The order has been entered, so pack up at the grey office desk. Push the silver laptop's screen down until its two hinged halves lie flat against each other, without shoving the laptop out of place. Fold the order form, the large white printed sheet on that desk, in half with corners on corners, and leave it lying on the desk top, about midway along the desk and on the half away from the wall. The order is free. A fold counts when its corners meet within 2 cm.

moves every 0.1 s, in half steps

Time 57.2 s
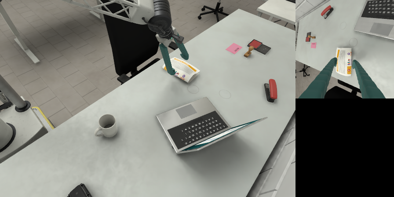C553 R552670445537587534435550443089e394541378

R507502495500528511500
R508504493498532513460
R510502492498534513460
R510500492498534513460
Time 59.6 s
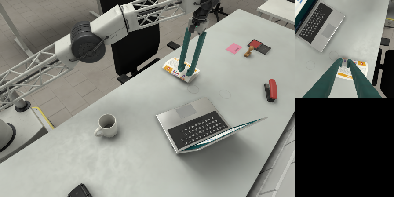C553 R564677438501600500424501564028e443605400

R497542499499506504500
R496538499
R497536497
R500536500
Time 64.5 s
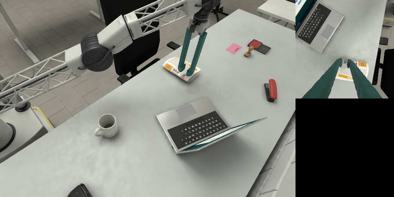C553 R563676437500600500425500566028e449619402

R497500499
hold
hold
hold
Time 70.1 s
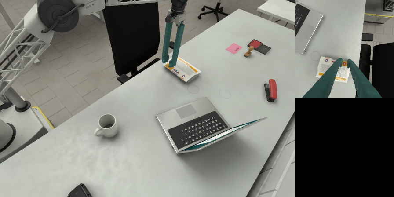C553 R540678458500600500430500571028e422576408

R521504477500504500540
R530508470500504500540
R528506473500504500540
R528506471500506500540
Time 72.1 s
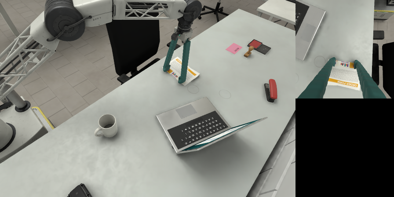C553 R549693446500600500435500576108e428581402

hold
hold
R499516498
hold
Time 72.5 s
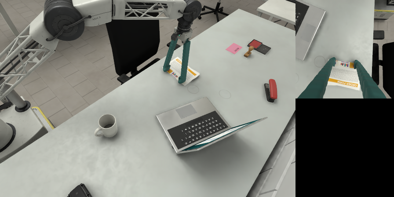C553 R549693446501600500435500576108e428581402

hold
hold
hold
hold
hold
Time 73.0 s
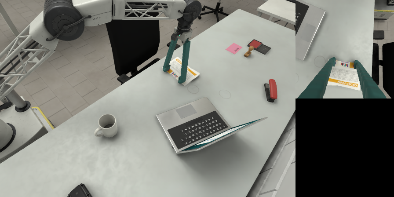C553 R549693446501600500435500576108e428581402

hold
hold
hold
hold
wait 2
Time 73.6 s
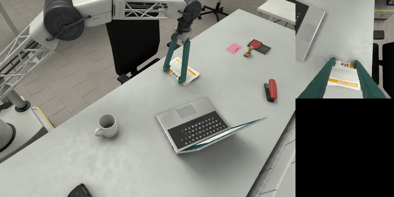C553 R549693446500600500435500576108e428581402

hold
hold
hold
hold
hold
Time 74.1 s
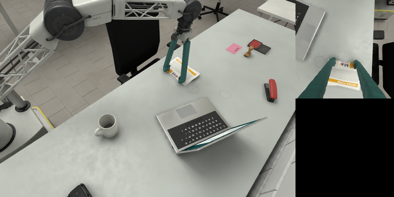C553 R549693446501600500435500576108e428581402

hold
hold
hold
hold
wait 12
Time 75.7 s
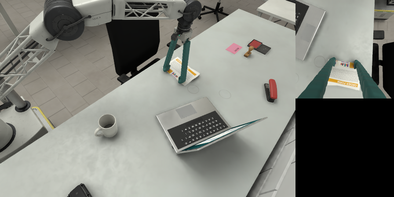C553 R549693446501600500435500576108e428581402

hold
hold
hold
hold
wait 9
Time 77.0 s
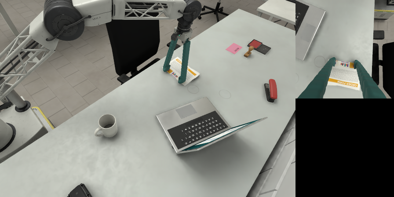C553 R549693446501600500435500576108e428581402

hold
hold
hold
hold
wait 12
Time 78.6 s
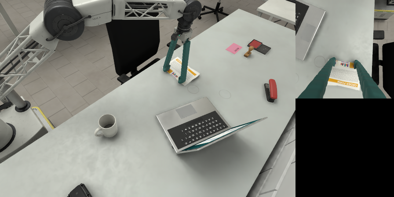C553 R549693446501600500435500576108e428581402

hold
hold
hold
hold
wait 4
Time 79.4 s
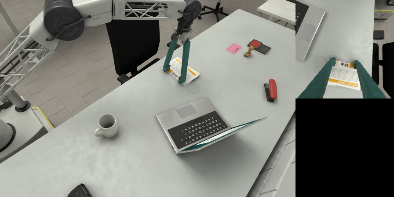C553 R549693446501600500435500576108e428581402

hold
hold
hold
hold
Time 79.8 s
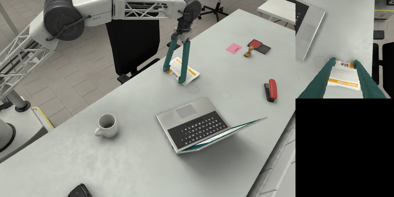C553 R549693446500600500435500576108e428581402

hold
hold
hold
hold
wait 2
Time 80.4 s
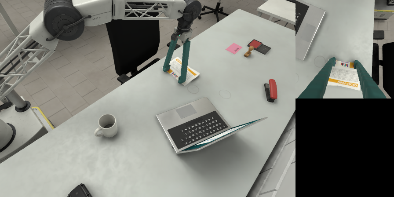C553 R549693446500600500435500576108e428581402

hold
hold
hold
hold
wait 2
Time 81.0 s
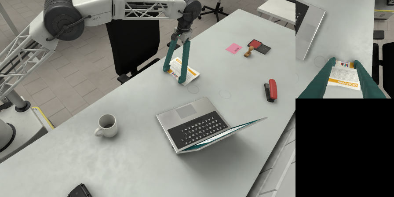C553 R549693446501600500435500576108e428581402

hold
hold
hold
hold
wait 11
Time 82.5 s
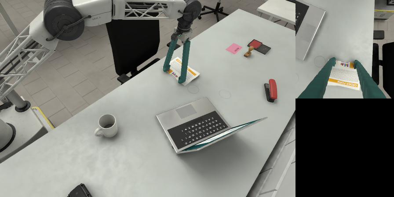C553 R549693446500600500435500576108e428581402

hold
hold
hold
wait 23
R500512500
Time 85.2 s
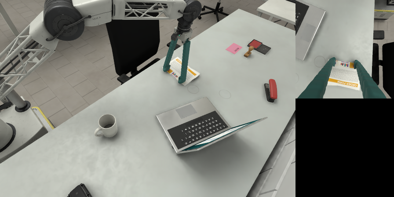C553 R549693446501600500435500576108e428581402

R500506500
R500500500
R500496500
R500492500
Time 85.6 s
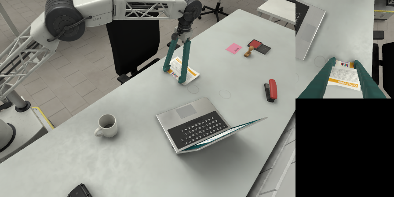C553 R549693446500600500435500576108e428582402

R500488500
R499486498
R497486499
R498484501
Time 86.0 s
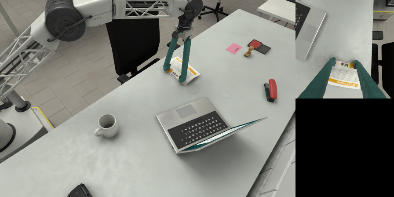C553 R549690446500600500435500576108e428582402

R500478500
R500470500
R499462498
R500460500
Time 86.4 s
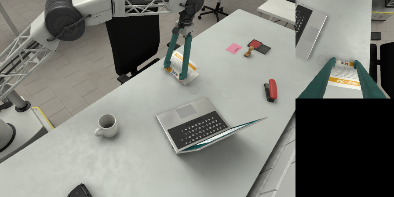C553 R549684446500600500435500576108e428581402

R500466500
R498480501
hold
hold
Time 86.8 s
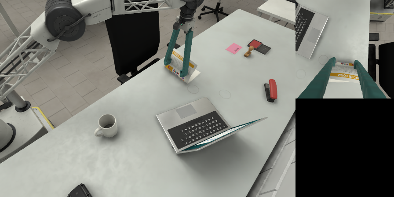C553 R549680446500600500435500576108e428582402

R499500498
hold
hold
hold
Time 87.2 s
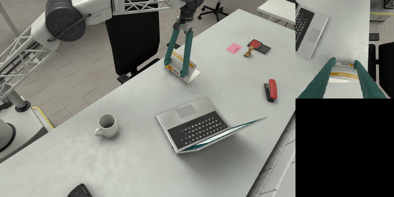C553 R549680446500600500435500576108e428582402

hold
hold
hold
hold
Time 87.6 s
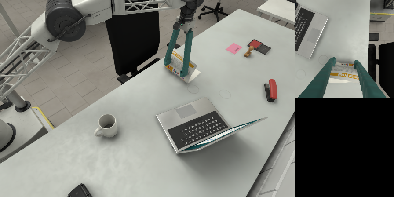C553 R549680446500600500435500576108e428582402

hold
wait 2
R503486501504500494490
R507474506509500490490
R515472512512502487490
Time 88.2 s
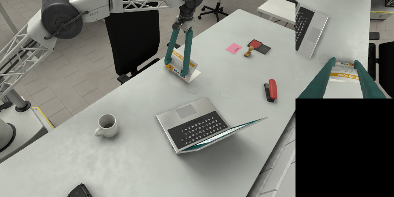C553 R550678447503600503435500576108e425577400

R524488519512502487500
R529504526510500488500
R529506528509500488472
R529510526507500491500
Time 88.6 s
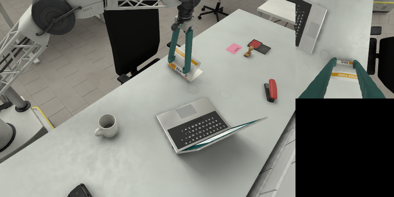C553 R554677450510599509435500576096e423573399

R528518524504500494500
R522522520
R516522515501500497497
R512524510
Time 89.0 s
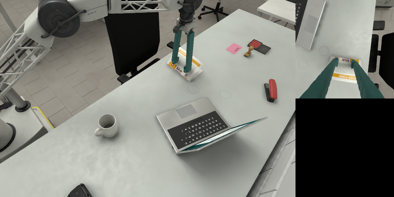C553 R560681455513599511435500576074e425577400

R509524507
hold
R500502500
hold
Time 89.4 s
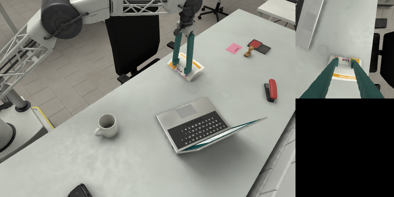C553 R561685456513599511435500576074e426579401

R500500500502500499503
hold
hold
hold
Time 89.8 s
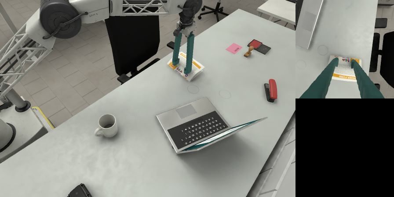C553 R561685456513598512435500576074e426578401

R499498498
hold
hold
hold
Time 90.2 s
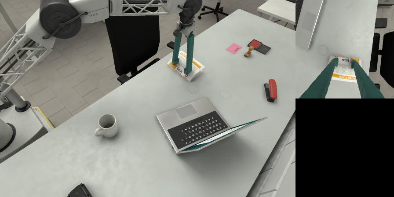C553 R561685456513598512435500576077e426578400

hold
R503488503
R509480507
R516480513
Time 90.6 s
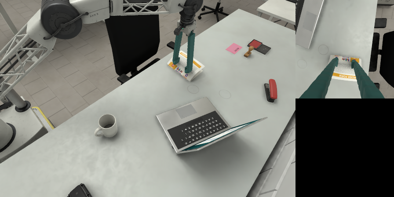C553 R562683457513598512435500576077e427579401

R516488515
R519496517
R519502517
R515512512
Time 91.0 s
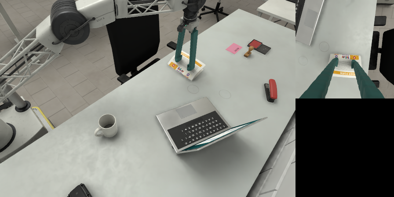C553 R566681460513598512435500576077e431587404

R509518507
R503518503
R501520502
R500514500
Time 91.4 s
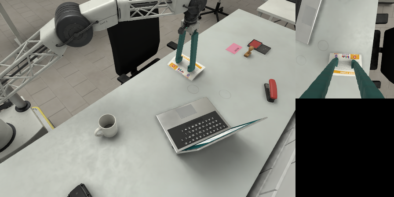C553 R567686461513598512435500576077e433590405

R500504500
hold
hold
hold
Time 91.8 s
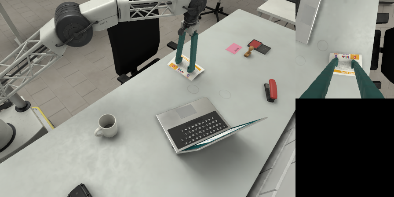C553 R567686462513598512435500576077e433590405

hold
hold
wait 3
R499494498
R499490498
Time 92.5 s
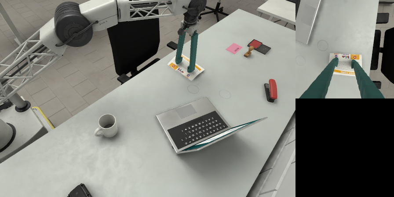C553 R567686462513598512435500576077e433589404

R499486498
R497486499
R497488499
R497488499
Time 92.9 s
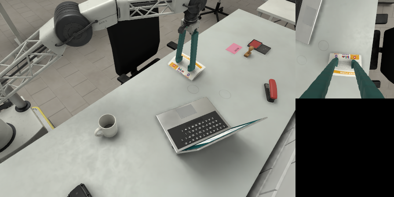C553 R567683461513598512435500576077e432589404

hold
hold
hold
hold
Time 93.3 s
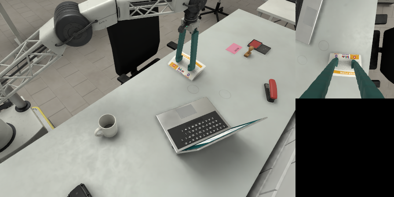C553 R567683461513598512435500576077e432589404

hold
hold
hold
hold
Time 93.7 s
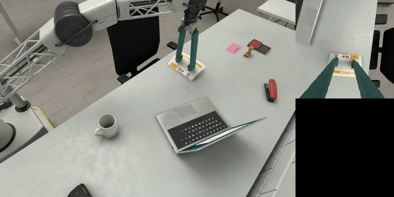C553 R567683461513598512435500576077e432589404

hold
R498500501500500500540
R498502501500500500540
R498504501500500500540
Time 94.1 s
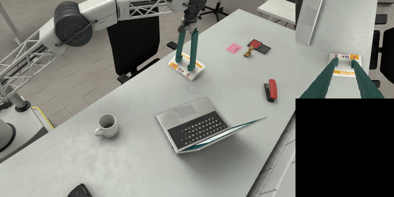C553 R567683461513598512435500576077e432589404

R498504501500500500540
R496504501500500500540
R496504501500500500538
R498504501
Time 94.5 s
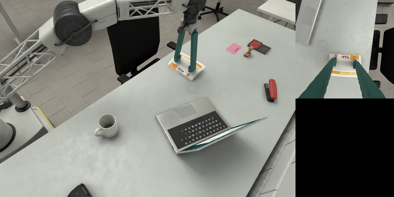C553 R566684462513598512435500576102e432589405

R498506501
R498510501
R500512500
R500512500
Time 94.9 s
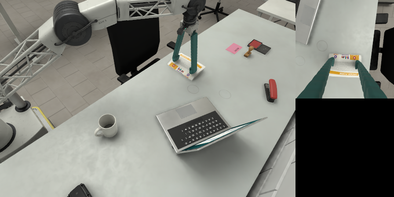C553 R566687462513598512435500576122e432589405

R499510498
R499510498
R500510500
R500512500
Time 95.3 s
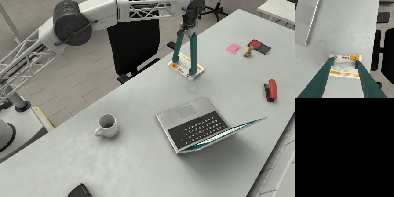C553 R566689462513598512435500576122e432588405

R500512500
hold
hold
R497498499
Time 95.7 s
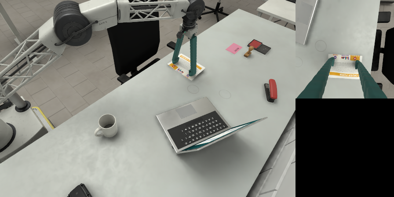C553 R566691462513598512435500576122e432589405

hold
hold
R500498500
hold
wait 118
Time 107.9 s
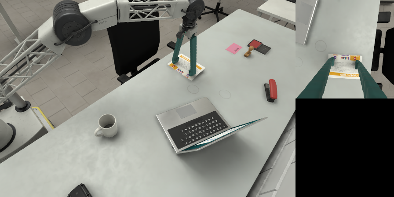C553 R566691462513598512435500576122e432588405

R499490498
R499480498
R497474497
R497476497
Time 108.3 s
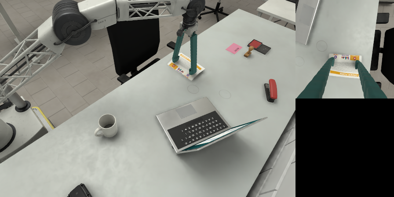C553 R566688462513598512435500576122e431588404

R494476496498500501500
R493478494499500503477
R490478491497500503500
R486480486495500504500
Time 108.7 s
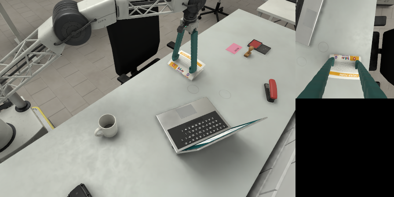C553 R564683460512599510435500576122e432588404

R483482487496500506500
R481482483496500506500
R483486483494500507500
R481482483494500507500
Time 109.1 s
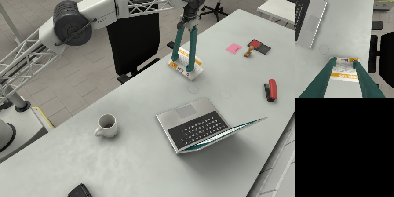C553 R561679457509599507435500576099e432589405

R481488483494500507500
R479488482496500506500
R481490483496500506500
R480494482
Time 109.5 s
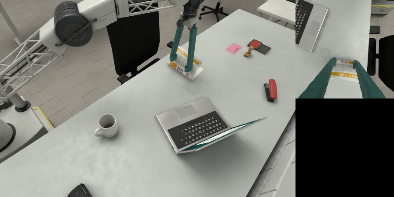C553 R558677454505600505435500576099e432589405

R481498483
R481494483
R483496483
R483502483
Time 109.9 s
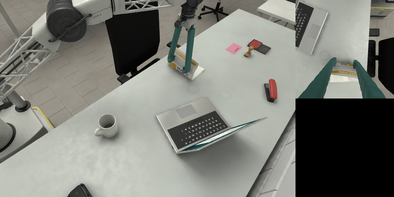C553 R554677450504600504435500576099e429583403

R481498483
R481498483
R481500483
R484500485
